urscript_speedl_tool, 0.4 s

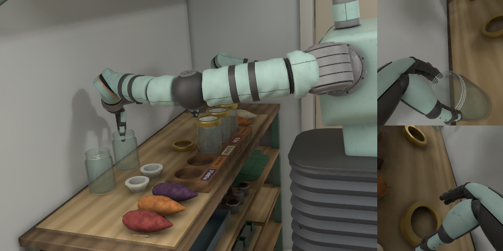R 27 481 1694, 0 100 0, -88 0 -48, 81, tips 13 -10 103, 18 88 105, 3 89 106. L -238 416 1301, 0 100 0, 15 0 -99, 63, tips 13 -2 105, 18 -77 106, 3 -77 105. Base. Camera 539, -3 30 95, 100 9 0

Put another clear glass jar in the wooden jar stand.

speedl(in_tool([0.000, 0.000, 0.000, 0.00, 0.00, 0.00]), a=5) # right
rq_move(1) # right
set_thumb([0.000, 0.000, 0.000]) # right
set_index([0.000, 0.000, 0.000]) # right
set_middle([0.000, 0.000, 0.000]) # right
speedl(in_tool([0.007, 0.003, -0.050, 0.00, 0.00, -0.01]), a=5) # left
rq_move(108) # left
set_thumb([0.001, -0.013, -0.002]) # left
set_index([0.000, 0.012, 0.000]) # left
set_middle([0.000, 0.010, -0.003]) # left
set_base([0.000, 0.000, 0.000])
